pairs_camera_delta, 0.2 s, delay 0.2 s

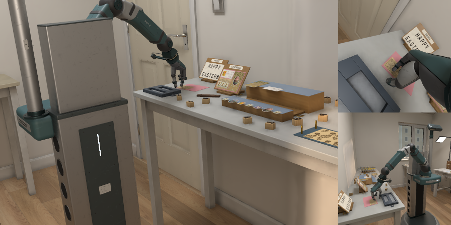R 48 -142 2097, 1 98 21, 68 -16 71, 15, tips 15 26 124, 15 68 126, 6 43 75. Base. Camera 1283, -8 -96 -28

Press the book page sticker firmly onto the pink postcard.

position x=+6 y=+14 z=+0 rotation rx=-0.1 ry=+0.3 rz=+0.0 grip=-1 thumb thumb_x=+0 thumb_y=+0 thumb_z=+0 index index_x=+0 index_y=-1 index_z=+0 middle middle_x=+0 middle_y=+0 middle_z=+0 | base forward=+0 left=+0 turn_left=+0.0
